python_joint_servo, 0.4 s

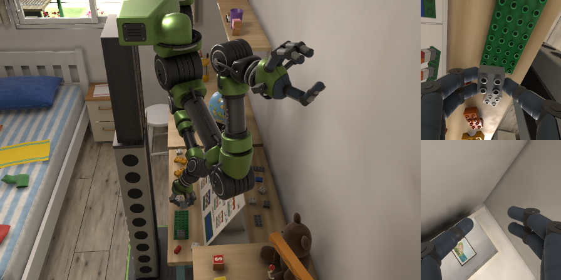R joints 66 55 138 11 -109 18, 308 -686 1006, 33 -78 53, -49 34 80, 44, tips 0 -31 146, 12 29 146, -12 29 146. L joints -79 -1 77 37 -87 84, 84 -110 71, 2 14 -99, -99 -15 -4, 25, tips 0 21 144, 12 -21 146, -12 -22 146. Torso joints 786. Base. Camera 73 -1266 1305, 9 79 -61, 100 -9 2
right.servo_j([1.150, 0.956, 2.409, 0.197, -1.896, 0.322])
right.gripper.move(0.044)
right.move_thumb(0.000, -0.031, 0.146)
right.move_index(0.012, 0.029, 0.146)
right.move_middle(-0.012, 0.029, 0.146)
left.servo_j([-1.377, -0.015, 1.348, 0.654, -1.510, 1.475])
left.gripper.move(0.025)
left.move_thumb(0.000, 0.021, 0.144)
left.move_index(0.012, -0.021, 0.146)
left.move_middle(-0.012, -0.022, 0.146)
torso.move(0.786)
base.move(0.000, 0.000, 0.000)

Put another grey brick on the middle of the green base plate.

right.servo_j([1.147, 0.958, 2.413, 0.195, -1.901, 0.322])
right.move_thumb(0.000, -0.030, 0.145)
right.move_index(0.012, 0.030, 0.147)
right.move_middle(-0.012, 0.030, 0.147)
left.servo_j([-1.449, 0.234, 0.937, 0.643, -1.437, 1.289])
left.gripper.move(0.011)
left.move_thumb(0.000, -0.004, 0.133)
left.move_index(0.012, -0.001, 0.138)
left.move_middle(-0.012, -0.001, 0.138)
